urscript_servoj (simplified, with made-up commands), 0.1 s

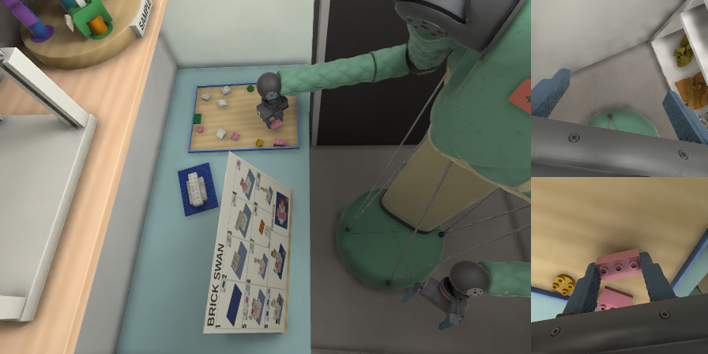R joints -39 1 51 118 30 -91 68, 106 -631 46, 0 0 -100, -94 34 0, 46. L joints -17 36 -46 121 -16 -66 61, 361 144 -11, 50 0 -86, 0 -100 0, 110. Torso joints 916. Base. Camera 595 -147 1049, -26 -33 -91, -62 77 -11
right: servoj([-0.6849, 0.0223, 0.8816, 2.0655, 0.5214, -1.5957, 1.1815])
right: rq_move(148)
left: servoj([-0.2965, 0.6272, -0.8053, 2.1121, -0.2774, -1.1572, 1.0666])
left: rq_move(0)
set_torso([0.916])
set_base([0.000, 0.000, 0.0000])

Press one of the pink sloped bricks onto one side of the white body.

right: servoj([-0.7161, 0.1199, 0.8080, 2.0615, 0.5696, -1.5879, 1.0027])
right: rq_move(171)
set_base([0.000, 0.000, -0.0006])
